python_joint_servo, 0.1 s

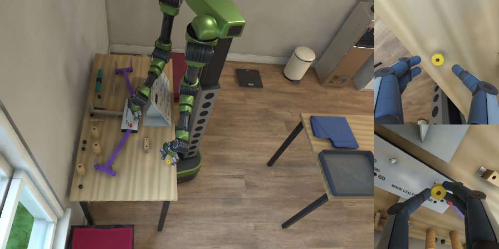R joints -53 3 80 -30 -104 -57, 336 42 895, -2 6 -100, -32 95 6, 18, tips 0 -17 144, 12 19 147, -12 18 147. L joints 68 -20 95 31 -96 55, 198 382 855, -4 4 -100, 59 -81 -5, 58, tips 0 38 145, 12 -37 147, -12 -37 147. Torso joints 831. Base. Camera 579 1161 2446, -29 -51 -81, -94 31 15
right.servo_j([-0.930, 0.060, 1.389, -0.531, -1.812, -0.998])
right.gripper.move(0.018)
right.move_thumb(0.000, -0.017, 0.144)
right.move_index(0.012, 0.019, 0.147)
right.move_middle(-0.012, 0.018, 0.147)
left.servo_j([1.190, -0.358, 1.660, 0.535, -1.668, 0.966])
left.gripper.move(0.058)
left.move_thumb(0.000, 0.038, 0.145)
left.move_index(0.012, -0.037, 0.147)
left.move_middle(-0.012, -0.037, 0.147)
torso.move(0.831)
base.move(0.000, 0.000, 0.000)

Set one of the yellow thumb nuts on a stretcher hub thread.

right.servo_j([-0.915, 0.049, 1.401, -0.522, -1.797, -0.997])
right.gripper.move(0.004)
right.move_thumb(0.000, 0.013, 0.128)
right.move_index(0.012, -0.010, 0.133)
right.move_middle(-0.012, -0.009, 0.133)
left.gripper.move(0.059)
left.move_thumb(0.000, 0.039, 0.145)
